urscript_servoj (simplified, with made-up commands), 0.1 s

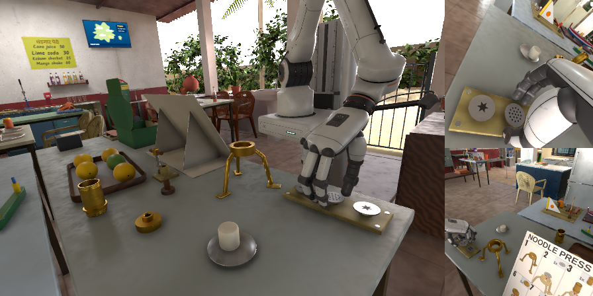R joints -68 26 119 -77 49 113, 372 435 836, 3 0 -100, 100 -9 3, 58, tips 22 26 176, 34 106 178, 9 106 178, -14 57 94, -31 56 85. Torso joints 516. Base. Camera 798 739 1115, -43 -85 -30, -88 47 -9
servoj([-1.1900, 0.4490, 2.0836, -1.3366, 0.8491, 1.9714])
rq_move(146)
set_thumb([0.022, 0.026, 0.176])
set_index([0.034, 0.106, 0.178])
set_middle([0.009, 0.106, 0.178])
set_ring([-0.014, 0.057, 0.094])
set_little([-0.031, 0.056, 0.085])
set_torso([0.516])
set_base([0.000, 0.000, 0.0000])

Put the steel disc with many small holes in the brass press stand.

servoj([-1.1914, 0.4580, 2.0855, -1.3477, 0.8446, 1.9902])
rq_move(159)
set_thumb([0.022, 0.029, 0.176])
set_index([0.034, 0.101, 0.178])
set_middle([0.009, 0.101, 0.178])
set_little([-0.030, 0.056, 0.085])
set_base([0.000, 0.000, 0.0001])
